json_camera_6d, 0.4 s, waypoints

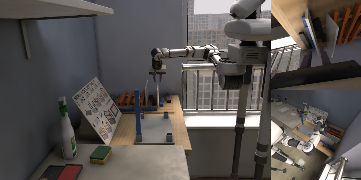R 155 -70 1564, 8 69 72, -99 1 11, 28. Base. Camera 579, -5 -96 -28
{"arm": {"position": [0.155, -0.070, 1.564], "rotation": [-0.069, 0.722, -0.689, -0.994, 0.009, 0.109], "gripper": 0.028}, "base": [0.000, 0.000, 0.000]}

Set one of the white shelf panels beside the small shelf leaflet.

{"arm": {"position": [0.164, -0.015, 1.626], "rotation": [-0.064, 0.727, -0.683, -0.994, 0.017, 0.111], "gripper": 0.028}, "base": [0.000, 0.000, 0.000]}
